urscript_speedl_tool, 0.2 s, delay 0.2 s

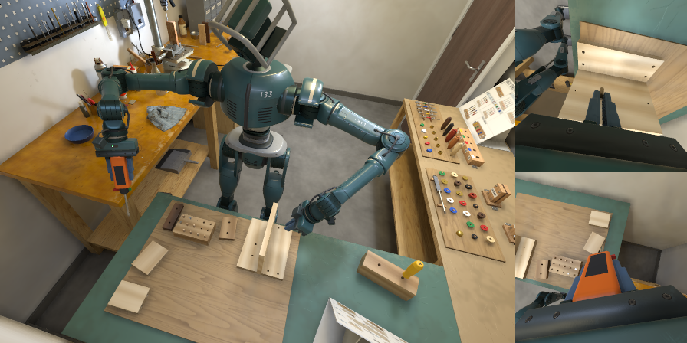R -403 634 535, 1 89 -46, -98 -8 -18, 42. L 159 821 478, -45 88 13, -29 -1 -96, 6. Base. Camera 978, 4 74 67, 100 -5 0

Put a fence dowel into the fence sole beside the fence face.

speedl(in_tool([0.000, 0.000, 0.000, 0.00, 0.00, 0.00]), a=5) # right
rq_move(181) # right
speedl(in_tool([0.009, -0.087, 0.150, 0.00, 0.00, 0.00]), a=5) # left
rq_move(255) # left
set_base([0.000, 0.000, 0.00])
